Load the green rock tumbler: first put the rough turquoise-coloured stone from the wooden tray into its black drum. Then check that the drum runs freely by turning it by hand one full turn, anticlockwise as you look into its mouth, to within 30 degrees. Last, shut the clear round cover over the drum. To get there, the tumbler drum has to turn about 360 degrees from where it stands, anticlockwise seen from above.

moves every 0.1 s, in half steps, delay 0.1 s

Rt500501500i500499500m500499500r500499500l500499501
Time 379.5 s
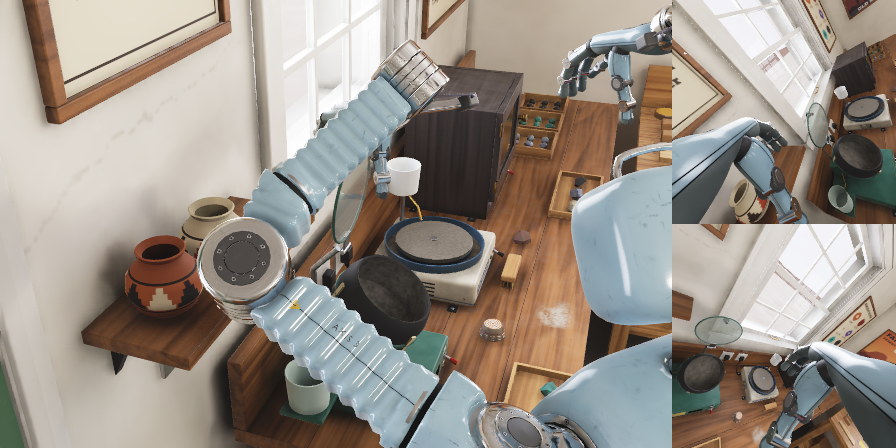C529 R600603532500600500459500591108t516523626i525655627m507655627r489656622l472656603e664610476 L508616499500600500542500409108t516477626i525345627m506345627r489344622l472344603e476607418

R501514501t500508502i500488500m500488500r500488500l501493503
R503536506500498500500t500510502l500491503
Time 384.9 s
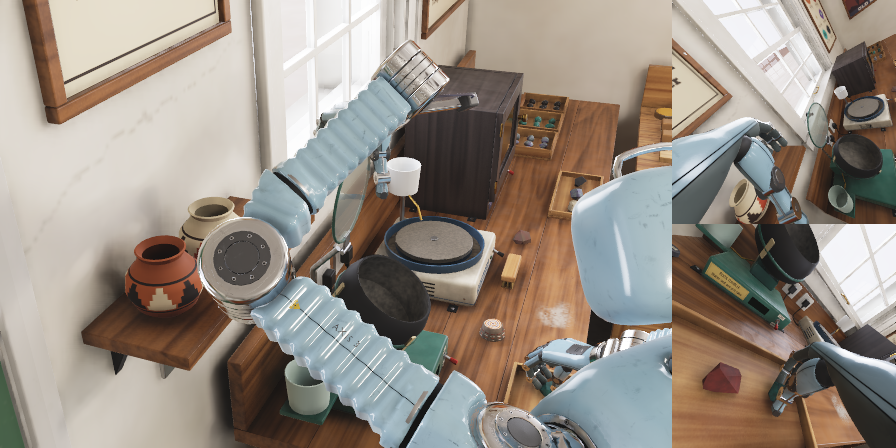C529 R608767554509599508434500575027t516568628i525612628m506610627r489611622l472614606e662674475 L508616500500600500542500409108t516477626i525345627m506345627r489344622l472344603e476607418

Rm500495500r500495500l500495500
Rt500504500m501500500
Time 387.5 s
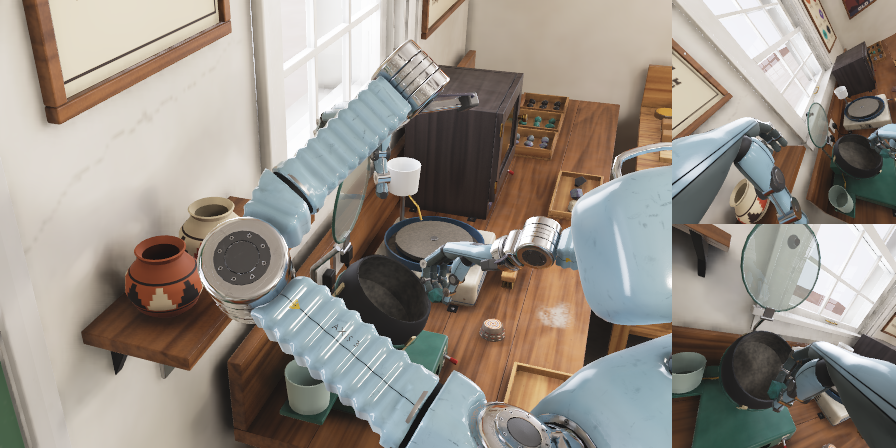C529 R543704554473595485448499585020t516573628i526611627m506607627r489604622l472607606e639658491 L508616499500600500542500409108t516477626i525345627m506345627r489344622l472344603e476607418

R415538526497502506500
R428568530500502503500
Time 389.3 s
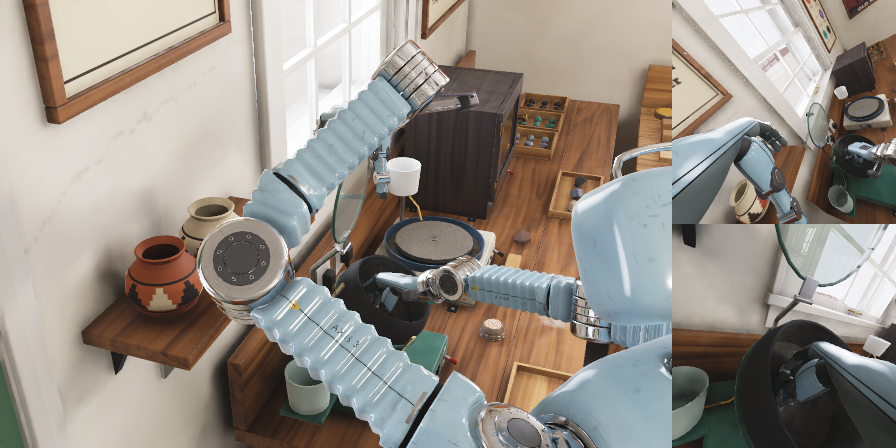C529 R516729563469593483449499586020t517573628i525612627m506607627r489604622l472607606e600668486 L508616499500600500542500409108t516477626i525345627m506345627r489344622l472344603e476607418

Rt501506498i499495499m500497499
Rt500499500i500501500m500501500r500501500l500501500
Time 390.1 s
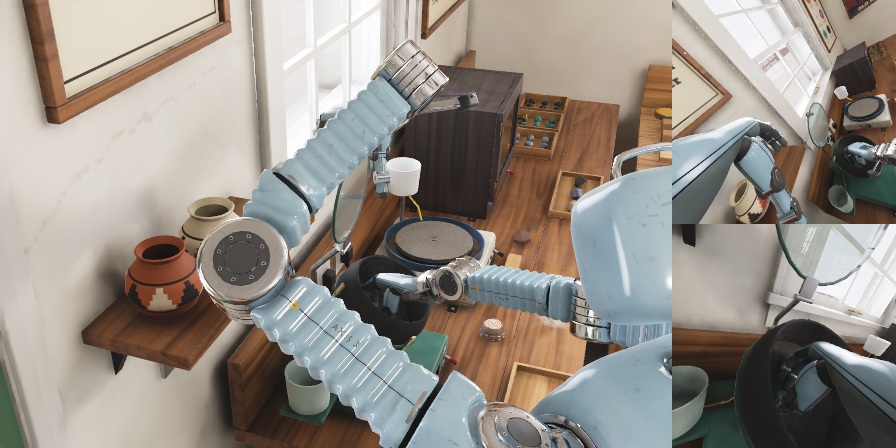C529 R516730563469593483449499586046t516559630i525624627m506620627r489618623l472623607e599669486 L507616499500600500542500409108t516477626i525345627m506345627r489344622l472344603e476607418

Rt500501498
hold
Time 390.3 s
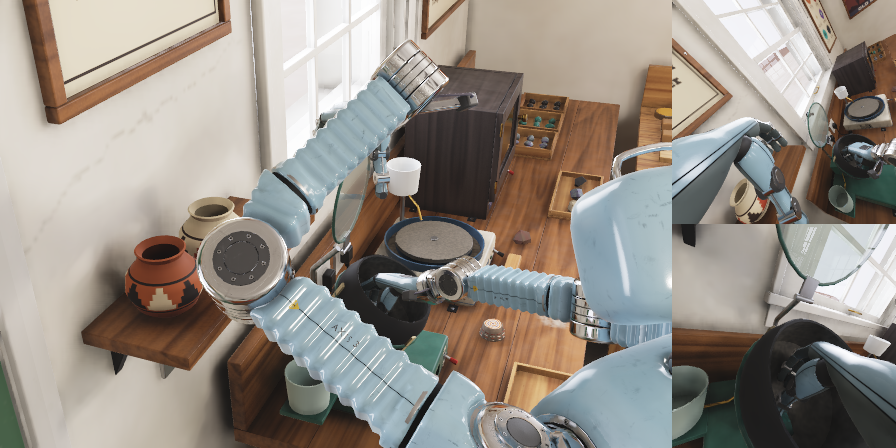C529 R516730563469593483449499586044t517560627i525621627m507620627r489620622l472624606e599669486 L507616499500600500542500409108t516477626i525345627m506345627r489344622l472344603e476607418

hold
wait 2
R504496499
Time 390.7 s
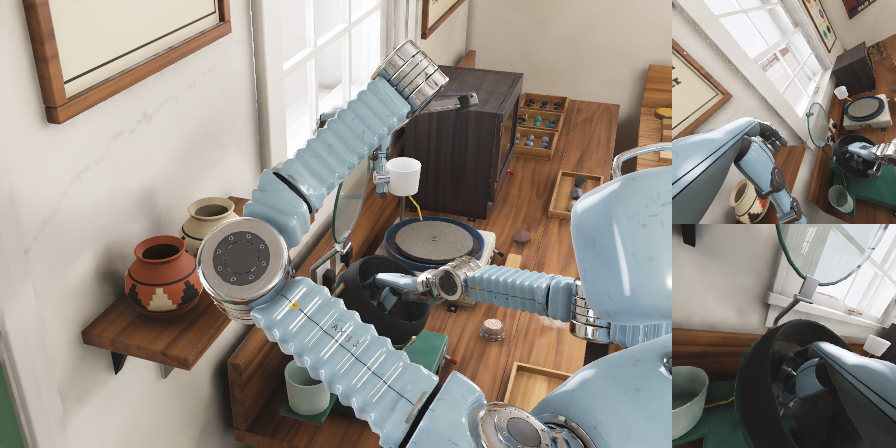C529 R516730563469593483449499586045t516559627i525620628m507620627r489620622l472624606e599668486 L507616499500600500542500409108t516477626i525345627m506345627r489344622l472344603e476607418

R511484497
R518470496
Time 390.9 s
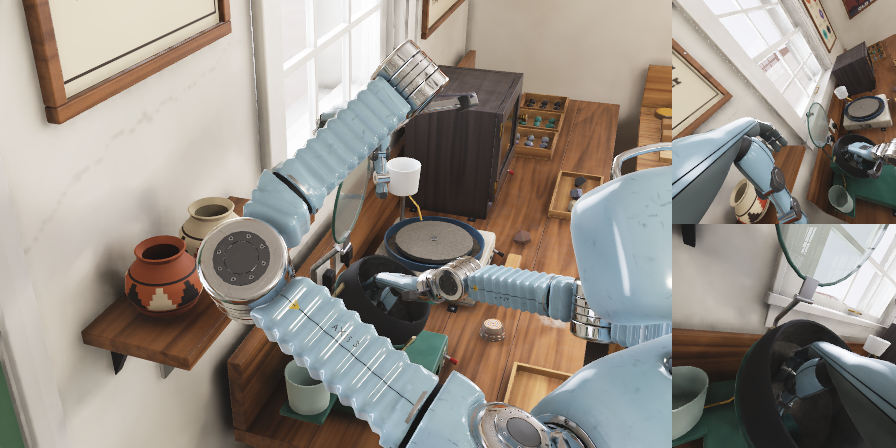C529 R516729563469593483449499586045t516559627i525620628m507620627r489620622l472624606e602668487 L507616499500600500542500409108t516477626i525345627m506345627r489344622l472344603e476607418

R528452491
R537436488
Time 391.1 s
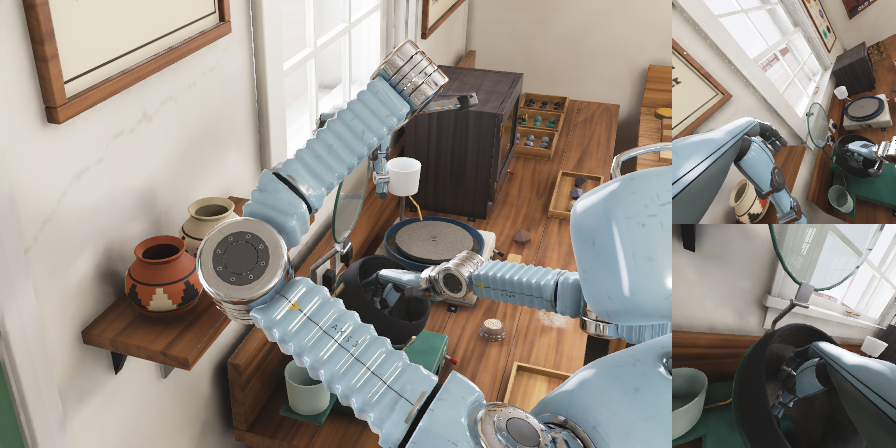C529 R519725562469594483450499586045t516559627i525620628m507620627r489620622l472624606e609666489 L507616500500600500542500409108t516477626i525345627m506345627r489344622l472344603e476607418

R544432487
R547434487
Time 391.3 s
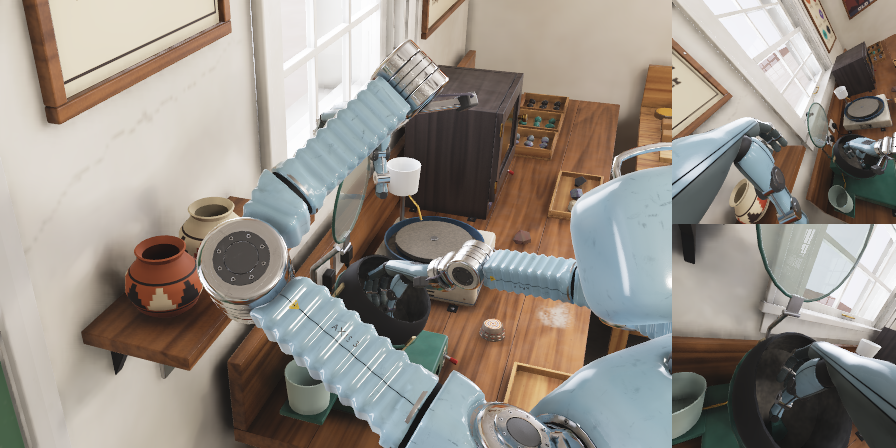C529 R523717561469594484450498586045t516559627i525620628m507620627r489621622l472624606e618663491 L508616500500600500542500409108t516477626i525345627m506345627r489344622l472344603e476607418

R556450488501500501500
R569470490503500503500
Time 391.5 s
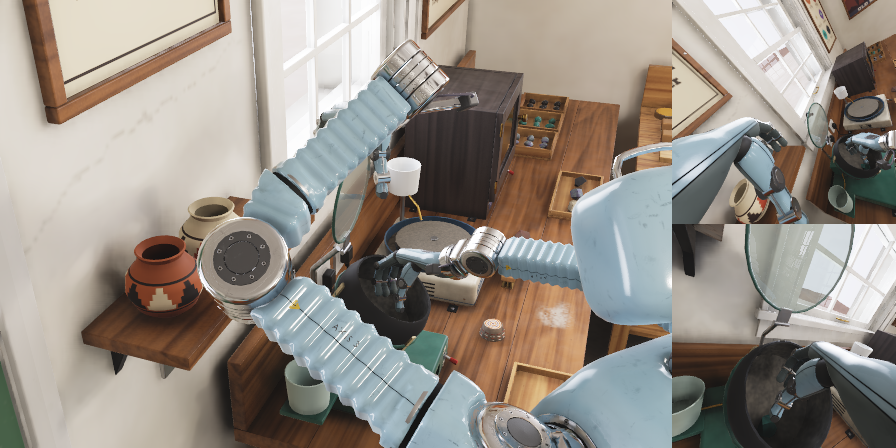C529 R528711560469594484450498587045t516559627i525620628m507620627r489621622l472624606e626660492 L508616499500600500542500409108t516477626i525345627m506345627r489344622l472344603e476607418

R578492490503500503500
R578508492504502504500
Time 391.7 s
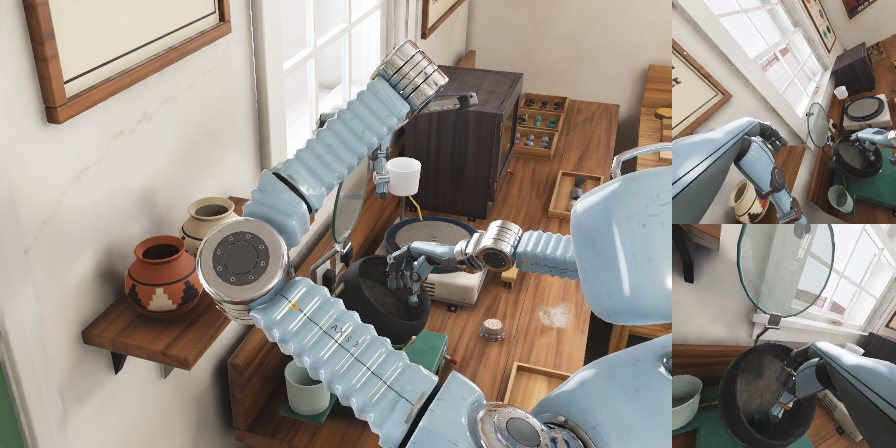C529 R536708559468594486450496587045t516559627i525620628m507620627r489621622l472624606e635660491 L507616499501600500542500409108t516477626i525345627m506345627r489344622l472344603e476607418

R566514495504502504500
R549510495
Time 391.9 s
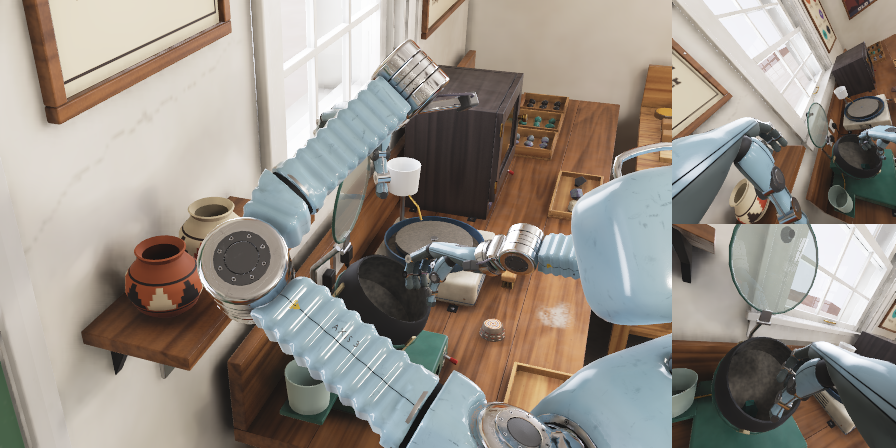C529 R544710559466593488451493587045t516559627i525620628m507620627r489621622l472624606e643661489 L508616500500600500542500409108t516477626i525345627m506345627r489344622l472344603e476607418

R528504497501500501500
R510502499
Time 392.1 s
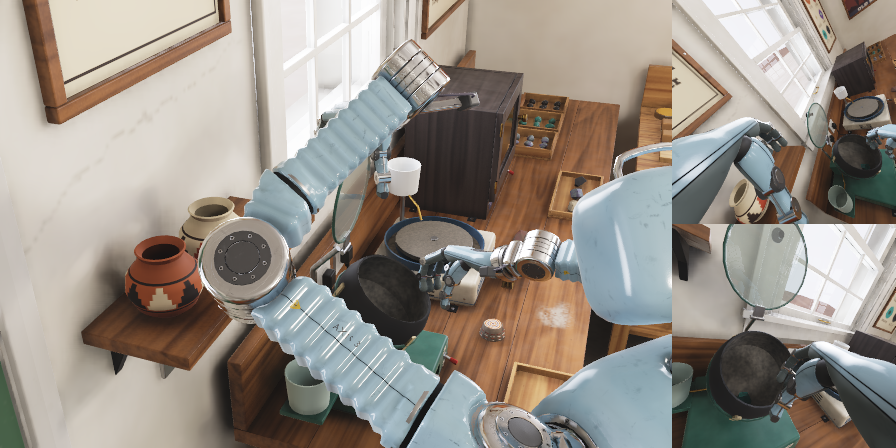C529 R549711558465593489452492587045t516559627i525620628m507620627r489621622l472624606e646661488 L508616500500600500542500409108t516477626i525345627m506345627r489344622l472344603e476607418

hold
hold
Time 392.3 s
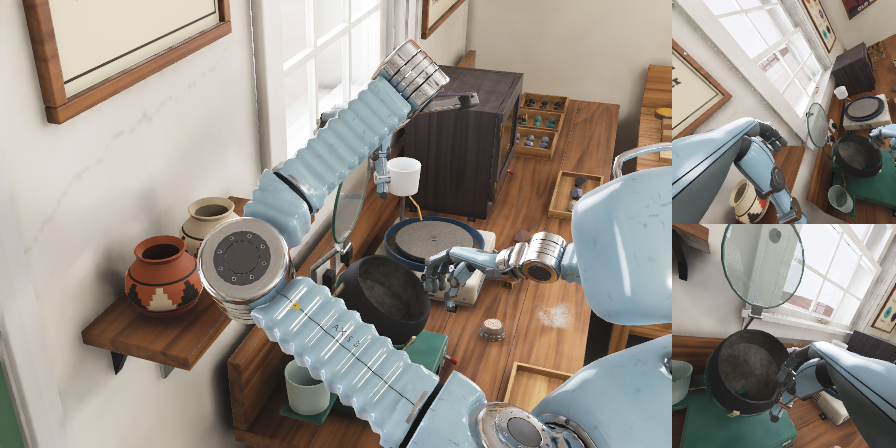C529 R550711558465593489452492587045t516559627i525620628m507620627r489621622l472624606e646661488 L508616499500600500542500409108t516477626i525345627m506345627r489344622l472344603e476607418

hold
Rt510504500i501509501m500503501r500501500
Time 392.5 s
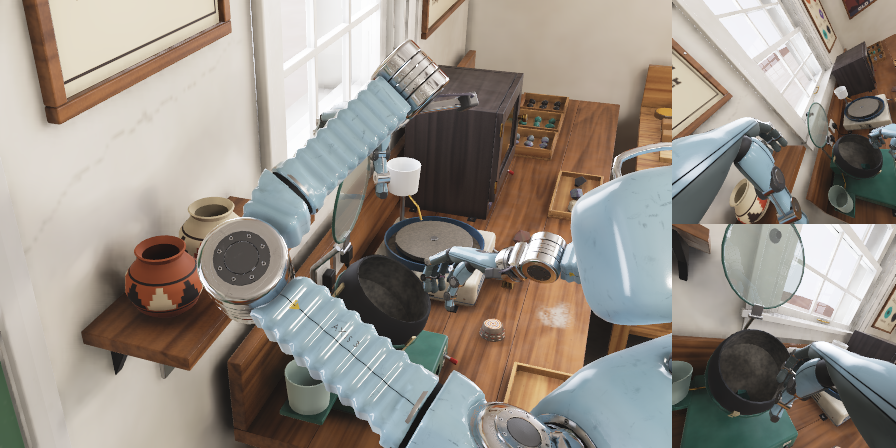C529 R549711558465593489452492587045t516559627i525620628m507620627r489621622l472624606e646661488 L507616499500600500542500409108t516477626i525345627m506345627r489344622l472344603e476607418

Rt539523492i502532499m500525505r499512502l500503500
Rt554544472i503561484m499555501r498536503l496512498
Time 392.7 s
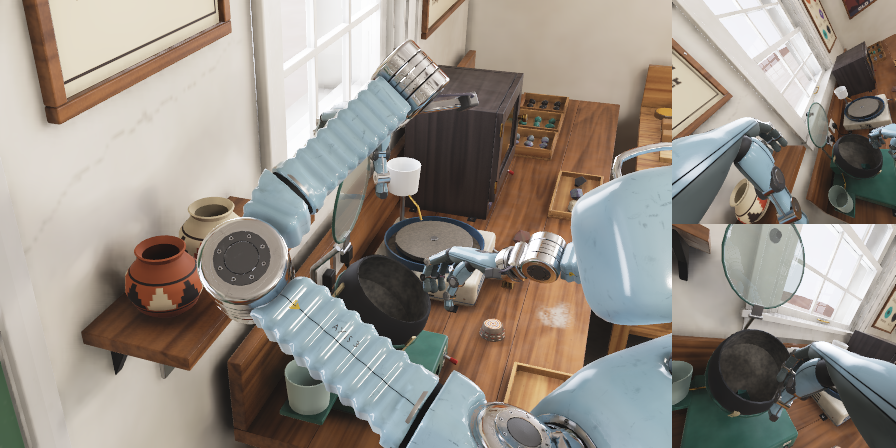C529 R549711558465593489452492587048t529565627i526631629m507627630r489623623l472624606e646661488 L508616499500600500542500409108t516477626i525345627m506345627r489344622l472344603e476607418

Rt544559451i503571461m498580476r494566485l490533490
Rt510559442i501546468m498570462r492570464l486541479
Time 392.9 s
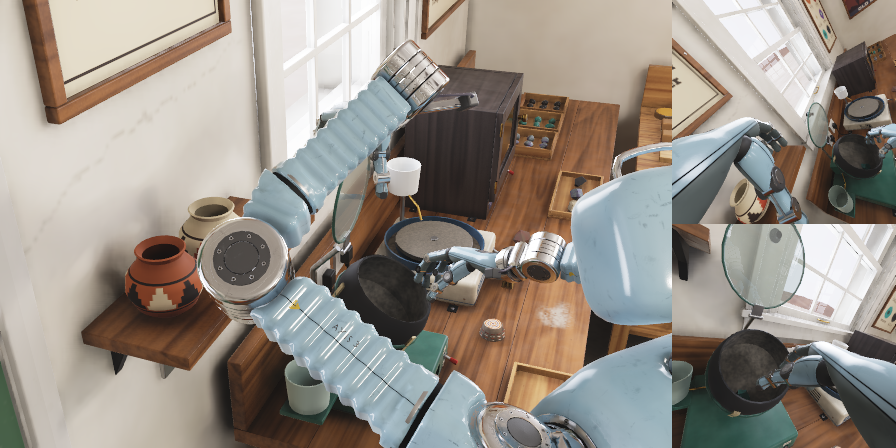C529 R549711558465593489452492587062t572599603i528680614m506675629r487658625l468638605e646661488 L507616499500600500542500409108t516477626i525345627m506345627r489344622l472344603e476607418

Rt489540459m499538470r494547465l488533479
Rt488518481i501507490m499510488r497515486
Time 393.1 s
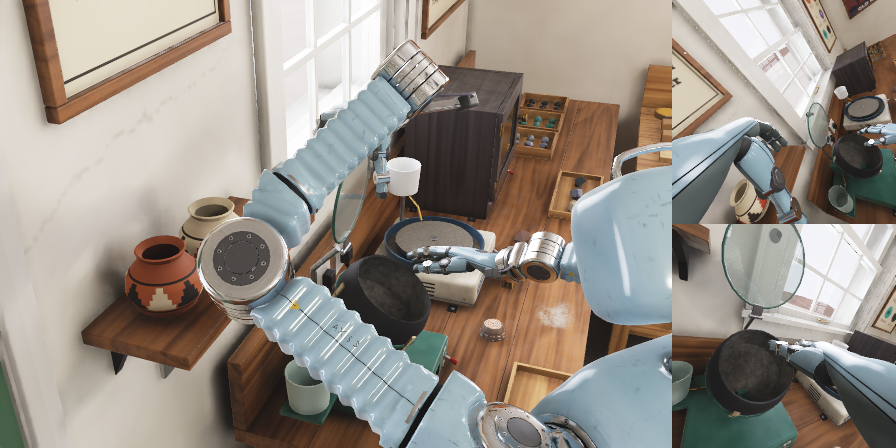C529 R549711558465593489452492587056t569633567i528699595m505713600r481700596l459666589e646661488 L507616499500600500542500409108t516477626i525345627m506345627r489344622l472344603e476607418

Rt491505497i501502498m500496504r500501499l498505495
Rt494497508i503493510m500458533r501481521l500497504
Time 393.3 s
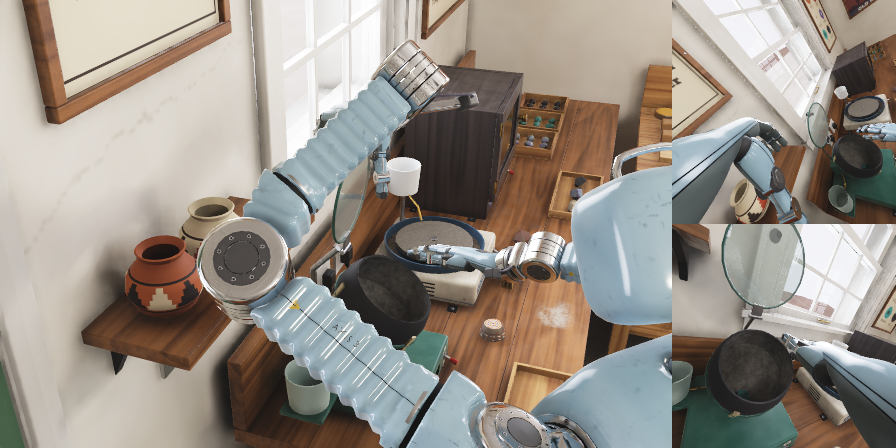C529 R549711558465593489452492587053t563637563i529702591m505711601r481702595l457671584e646661488 L508616499500600500542500409108t516477626i525345627m506345627r489344622l472344603e476607418

Rt489491516i503476528m501386529r505413538l506458529
Rt482485519i502470531m501359476r509366501l518405517
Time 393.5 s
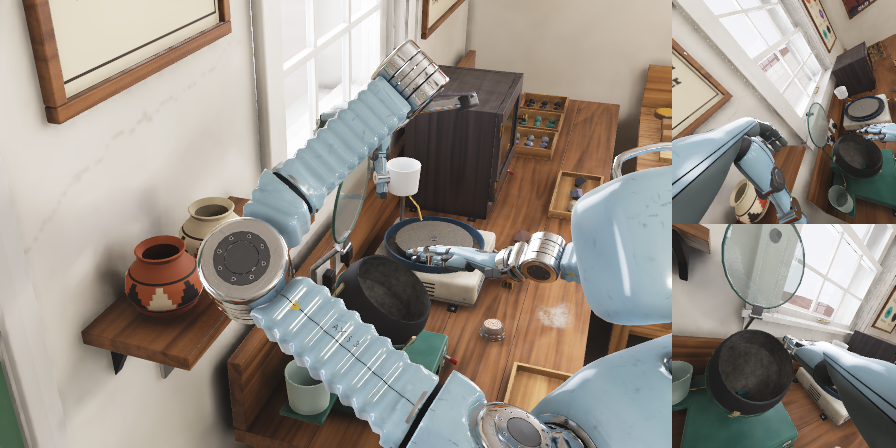C529 R549711558465593489452492587029t558634571i531693604m505666633r482677618l458662594e646661488 L507616499500600500542500409108t516477626i525345627m506345627r489344622l472344603e476607418

Rt478485515i501476522m501395442r508380453l521395474
Rt484490508i500486511r505439431l508428449
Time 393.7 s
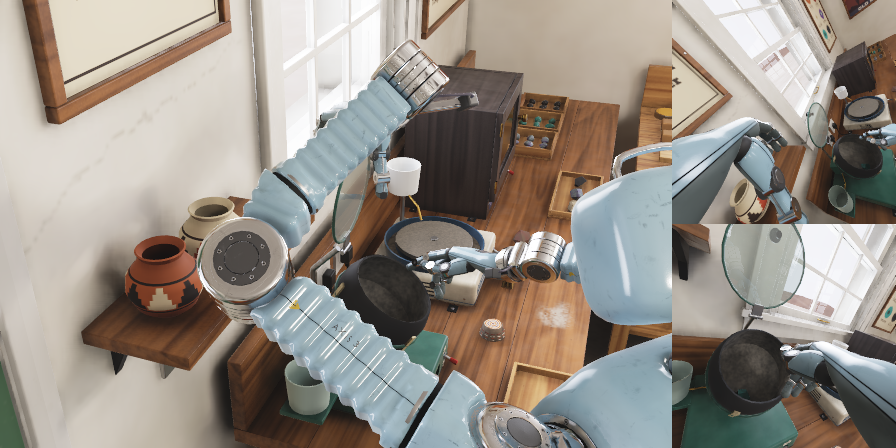C529 R549711558465593489452492587000t544625583i532673623m506568596r489571606l472580603e646661488 L507616499500600500542500409108t516477626i525345627m506345627r489344622l472344603e476607418

Rt490494503i500493504l506476459
Rt497498500i500497502m500499491r500500485l504499482
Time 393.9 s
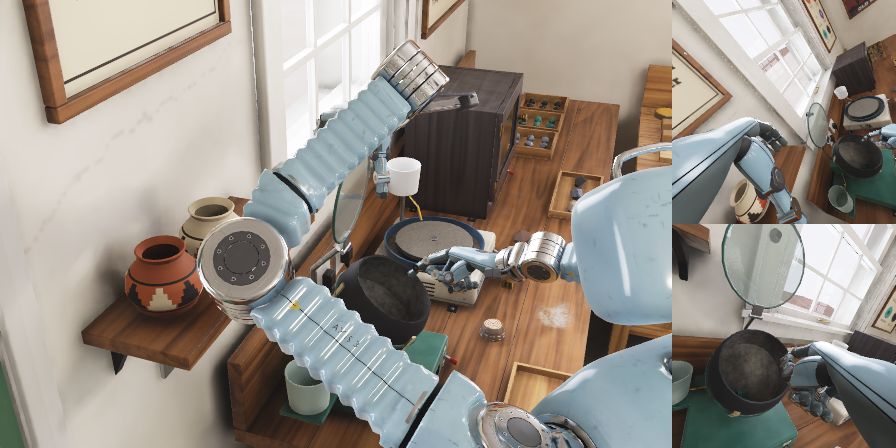C529 R549711558465593489452492587000t536620585i532668626m506562576r491558566l477557564e646661488 L508616499500600500542500409108t516477626i525345627m506345627r489344622l472344603e476607418

R500502500t498499499m500501493r500500497l502500496
R501516501t499500500r500500499l502500496
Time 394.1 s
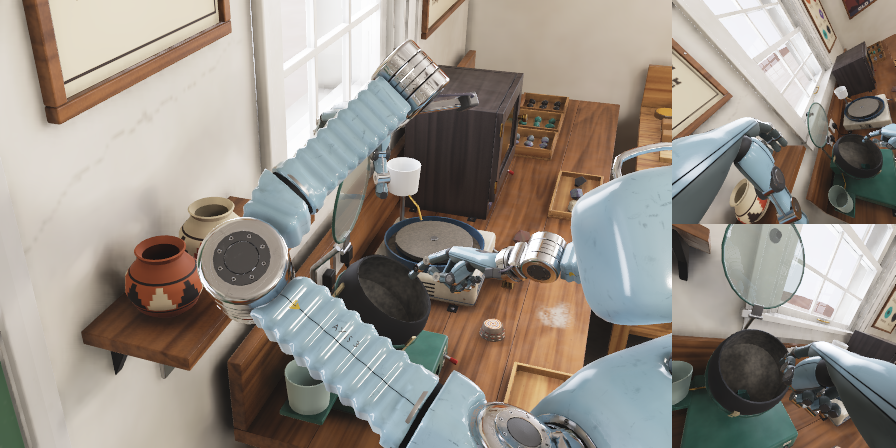C529 R549711558465593489452492587000t535619585i532667627m506562571r491558563l478557559e646661488 L508616499500600500542500409108t516477626i525345627m506345627r489344622l472344603e476607418

R501536501l501500498
R500548508t500500501
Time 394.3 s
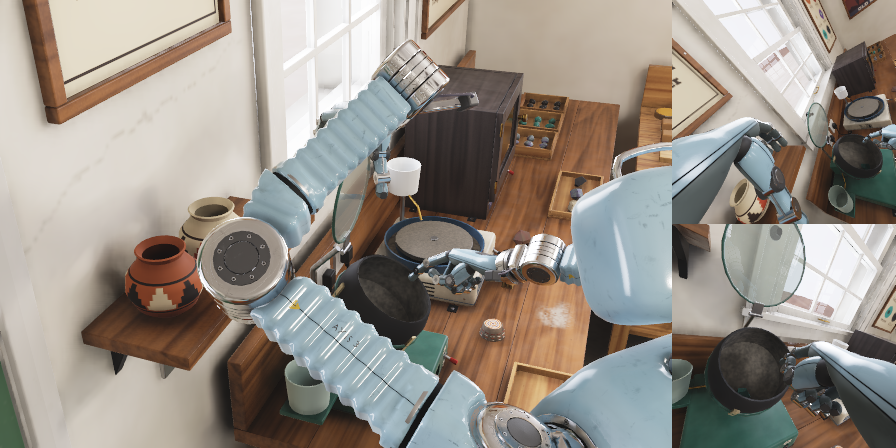C529 R550715559465593489452492587000t534619585i532667627m506563569r491558563l479557558e645663488 L508616499500600500542500409108t516477626i525345627m506345627r489344622l472344603e476607418

R497548517l500501498
R503536525
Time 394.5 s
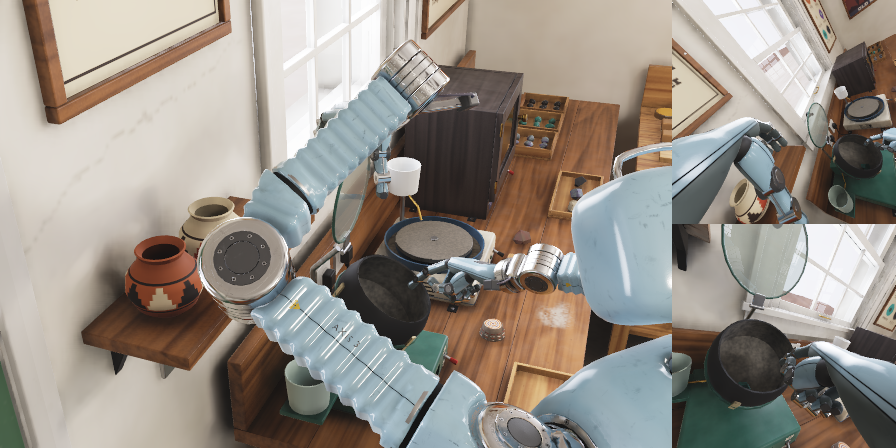C529 R549720560465593489451492587000t534619585i532667627m506563569r491558563l479557557e643665488 L508616499500600500542500409108t516477626i525345627m506345627r489344622l472344603e476607418

R507524530
R506506537
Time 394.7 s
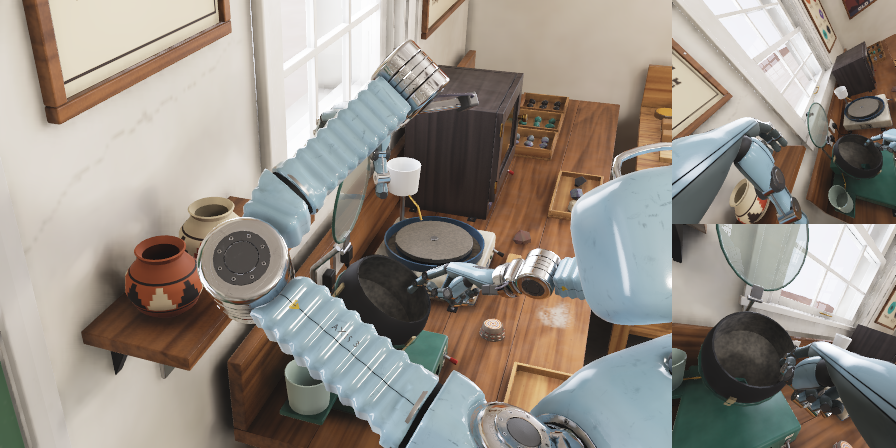C529 R550723564465593489451492587000t534619586i532667627m506563569r491558563l478558557e640665488 L508616500500600500542500409108t516477626i525345627m506345627r489344622l472344603e476607418

R497492542
R485480541
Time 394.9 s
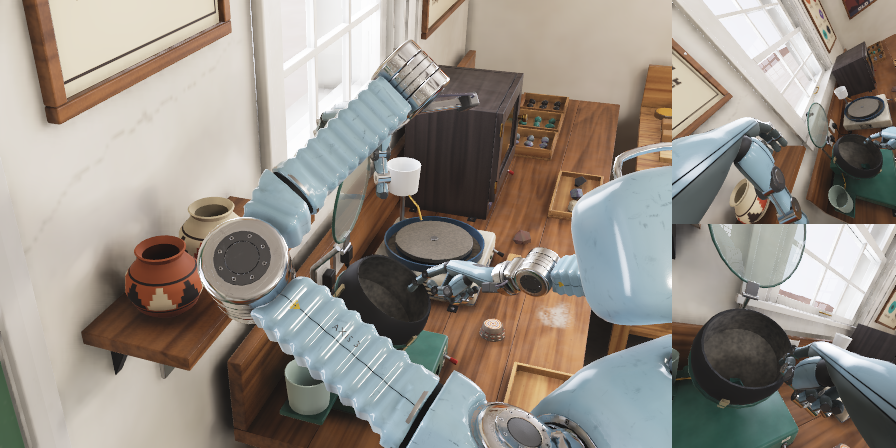C529 R549722567465593489451492587000t534619586i534665628m506563569r491558563l478558557e636663490 L508616499500600500542500409108t516477626i525345627m506345627r489344622l472344603e476607418

R472474537i497502499
R459470530499502499500i496503498
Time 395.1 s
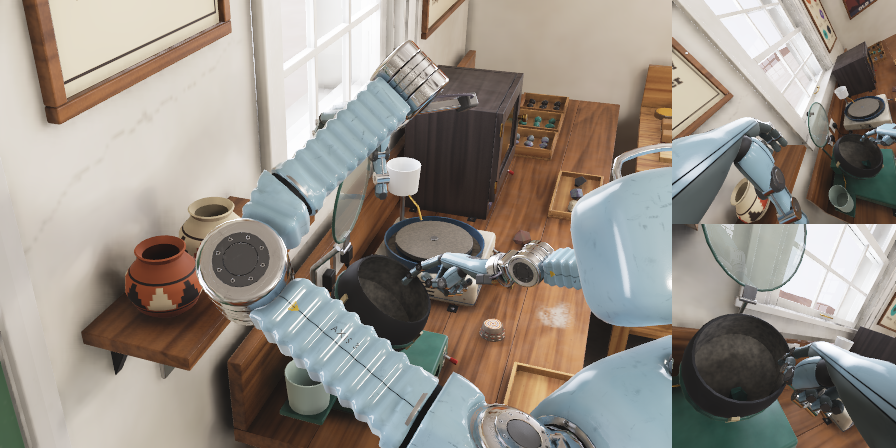C529 R545719570465593489450491586000t534619586i535664629m506563569r491558563l478558557e631662491 L507616499500600500542500409108t516477626i525345627m506345627r489344622l472344603e476607418

R452466523
R445466510i495505497
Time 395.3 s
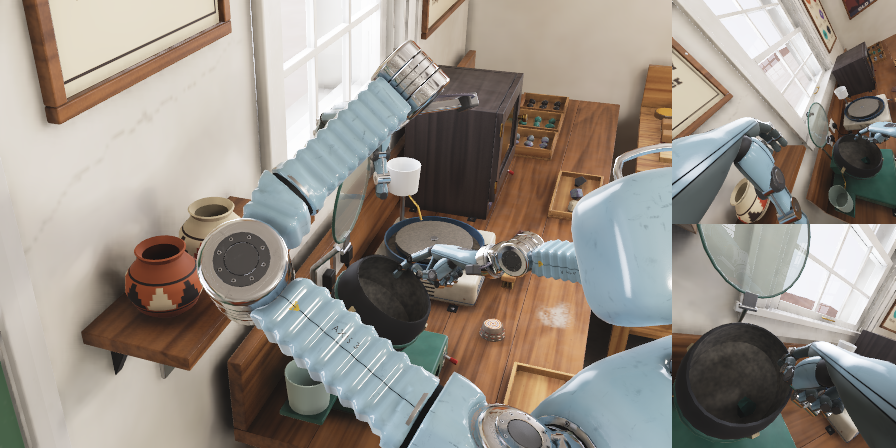C529 R540716572465593489449492586000t534619586i534662630m506563569r491558563l478558557e625660492 L508616499500600500542500409108t516477626i525345627m506345627r489344622l472344603e476607418

R441466498i495508495
R438470483
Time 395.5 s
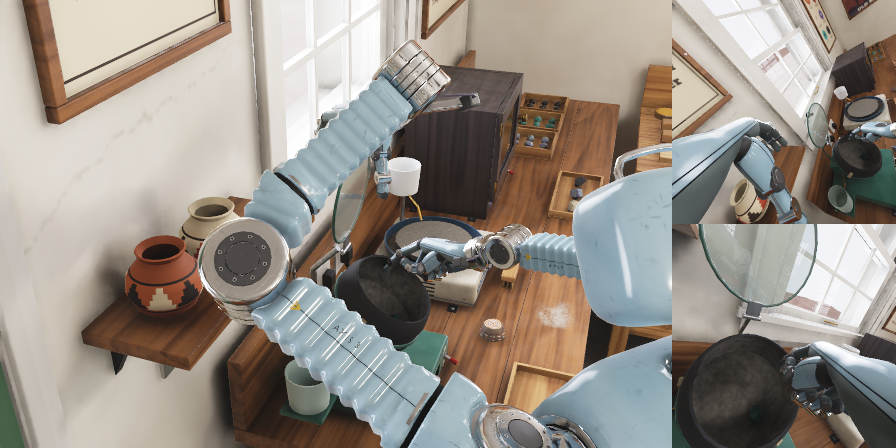C529 R534712571465593489450492586000t534619586i531660631m506563569r491558563l478558557e621658492 L508616499500600500541500409108t516477626i525345627m506345627r489344622l472344603e476607418

R440472472e477488503
R445478459i500510494e492494500
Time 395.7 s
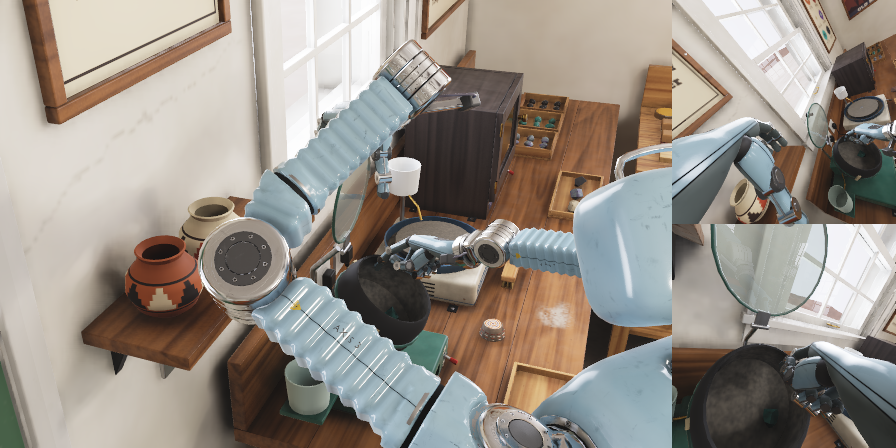C529 R529710568466593489451492587000t534619586i528660631m506563569r491558563l478558557e619657493 L508616499500600500541500409108t516477626i525345627m506345627r489344622l472344603e476607418

R447484448i502511493e497500500
R454490435i502512492e504508499
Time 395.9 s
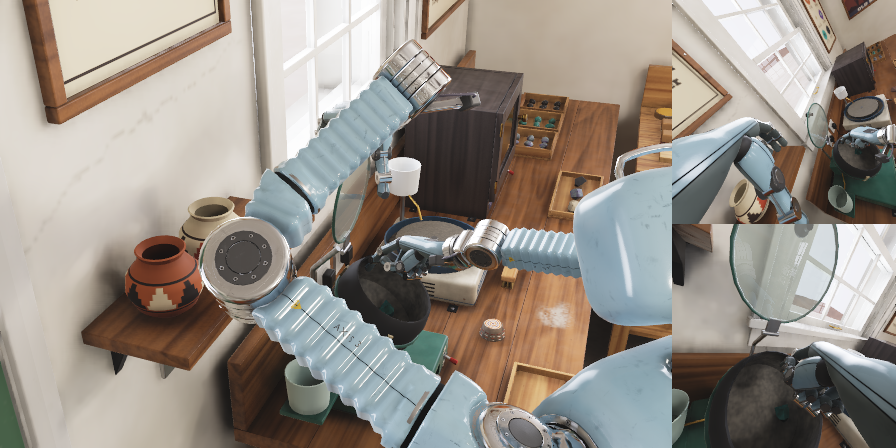C529 R524708563465593489452492587000t534619586i526662630m506563569r491558563l478558557e620657493 L508616500500600500542500409108t516477626i525345627m506345627r489344622l472344603e476607418

R464496428i503512492
R475502425500498500500i503511493
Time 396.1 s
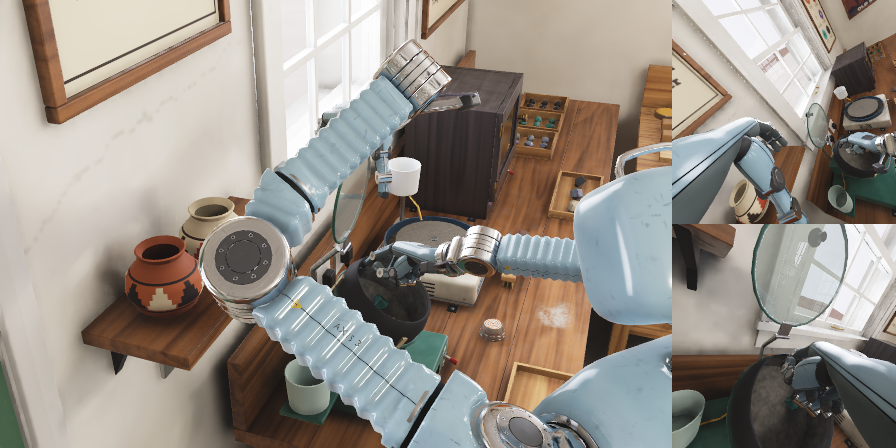C529 R521709556465593489452492588000t534619586i525668626m506563569r491558563l478558557e621659492 L508616499500600500542500409108t516477626i525345627m506345627r489344622l472344603e476607418

R487506425i505508495
R499512426i506505497
